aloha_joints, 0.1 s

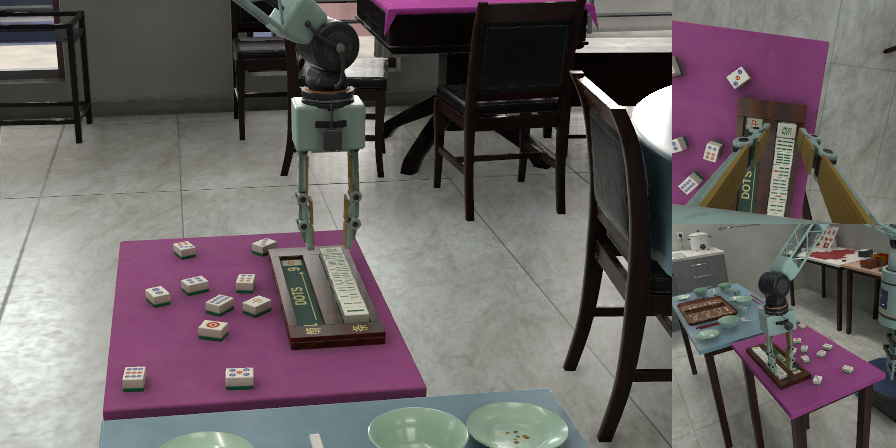R joints -42 65 63 0 51 -73, 779 671 67, 0 0 -100, 90 43 0, 55. Torso joints 161. Base. Camera 1344 -1052 736, -29 90 -34, 95 31 0
[-0.732, 1.134, 1.107, -0.005, 0.898, -1.279, 0.31, 0.161, 0.000, 0.000, 0.000]

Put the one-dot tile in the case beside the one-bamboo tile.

[-0.713, 1.085, 1.217, -0.006, 0.837, -1.245, 0.31, 0.161, 0.000, 0.000, 0.000]
